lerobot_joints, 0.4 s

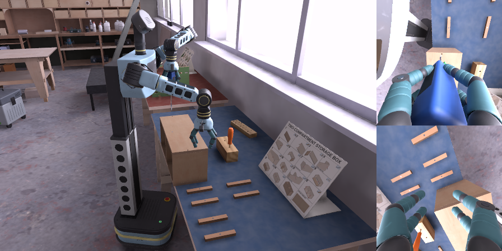R joints -41 115 23 86 -69 71 7, 465 -476 1117, 1 0 -100, -100 2 -1, 50, tips 19 -34 131, 19 33 131, -19 33 131, -19 -33 131. L joints 124 12 -87 118 -54 81 126, 232 -37 1261, -4 -2 -100, 93 37 -5, 15, tips 21 14 128, 19 -17 130, -19 -16 130, -19 16 129. Torso joints 860. Base. Camera 552 -1579 1735, -13 89 -43, 99 14 -1
{"right_j1.pos": -41.5, "right_j2.pos": 114.8, "right_j3.pos": 22.9, "right_j4.pos": 85.7, "right_j5.pos": -69.2, "right_j6.pos": 71.0, "right_j7.pos": 6.9, "right_grip.pos": 45, "right_thumb_x.pos": 18.5, "right_thumb_y.pos": -33.5, "right_thumb_z.pos": 131.2, "right_index_x.pos": 18.6, "right_index_y.pos": 33.1, "right_index_z.pos": 131.1, "right_middle_x.pos": -18.6, "right_middle_y.pos": 33.2, "right_middle_z.pos": 131.2, "right_ring_x.pos": -18.6, "right_ring_y.pos": -33.5, "right_ring_z.pos": 131.3, "left_j1.pos": 123.7, "left_j2.pos": 12.0, "left_j3.pos": -87.2, "left_j4.pos": 118.3, "left_j5.pos": -54.3, "left_j6.pos": 81.3, "left_j7.pos": 126.5, "left_grip.pos": 13, "left_thumb_x.pos": 21.3, "left_thumb_y.pos": 13.8, "left_thumb_z.pos": 127.7, "left_index_x.pos": 18.6, "left_index_y.pos": -17.2, "left_index_z.pos": 129.7, "left_middle_x.pos": -18.6, "left_middle_y.pos": -16.4, "left_middle_z.pos": 129.6, "left_ring_x.pos": -18.6, "left_ring_y.pos": 16.5, "left_ring_z.pos": 129.3, "t1.pos": 859.9, "forward.pos": 0.0, "left.pos": 0.0, "turn_left.pos": 0.0}

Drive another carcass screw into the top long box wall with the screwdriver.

{"right_j1.pos": -40.5, "right_j2.pos": 114.3, "right_j3.pos": 22.6, "right_j4.pos": 86.7, "right_j5.pos": -69.8, "right_j6.pos": 71.2, "right_j7.pos": 7.5, "right_grip.pos": 46, "right_thumb_x.pos": 18.5, "right_thumb_y.pos": -33.2, "right_thumb_z.pos": 130.7, "right_index_x.pos": 18.6, "right_index_y.pos": 33.1, "right_index_z.pos": 131.2, "right_middle_x.pos": -18.6, "right_middle_y.pos": 33.5, "right_middle_z.pos": 131.6, "right_ring_x.pos": -18.6, "right_ring_y.pos": -34.3, "right_ring_z.pos": 131.5, "left_j1.pos": 123.9, "left_j2.pos": 12.4, "left_j3.pos": -86.8, "left_j4.pos": 119.0, "left_j5.pos": -54.1, "left_j6.pos": 81.3, "left_j7.pos": 126.8, "left_grip.pos": 0, "left_thumb_x.pos": 18.4, "left_thumb_y.pos": -23.5, "left_thumb_z.pos": 100.0, "left_index_x.pos": 18.6, "left_index_y.pos": 33.9, "left_index_z.pos": 76.6, "left_middle_x.pos": -18.6, "left_middle_y.pos": 34.2, "left_middle_z.pos": 75.6, "left_ring_x.pos": -18.6, "left_ring_y.pos": -34.2, "left_ring_z.pos": 76.4, "t1.pos": 860.0, "forward.pos": 0.8, "left.pos": -0.9, "turn_left.pos": 0.0}
